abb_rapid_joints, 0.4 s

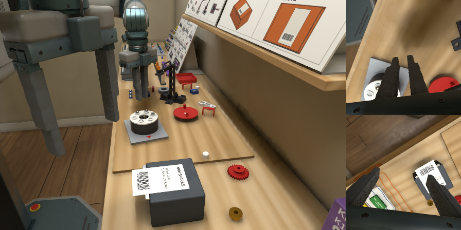R joints 98 73 -81 131 -77 101 -84, 423 -371 246, 0 0 -100, 59 80 0, 97. L joints 84 34 -93 122 82 -87 38, 490 111 87, 1 -1 -100, 77 64 0, 17. Torso joints 692. Camera 522 -689 433, 9 88 -47, 99 -10 0
T_ROB_R: MoveAbsJ [97.9,72.7,-80.5,131.2,-77.0,100.9,-83.7], vmax, fine, tool0;
T_ROB_R: g_MoveTo 97.1;
T_ROB_L: MoveAbsJ [83.9,33.5,-92.5,121.6,82.0,-87.2,38.1], vmax, fine, tool0;
T_ROB_L: g_MoveTo 17.4;
Set_torso [691.6];

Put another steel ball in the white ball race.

T_ROB_R: MoveAbsJ [97.8,72.8,-80.6,131.2,-77.3,100.8,-83.7], vmax, fine, tool0;
T_ROB_L: MoveAbsJ [81.4,49.8,-95.0,130.3,78.0,-84.6,26.8], vmax, fine, tool0;
Set_torso [692.9];
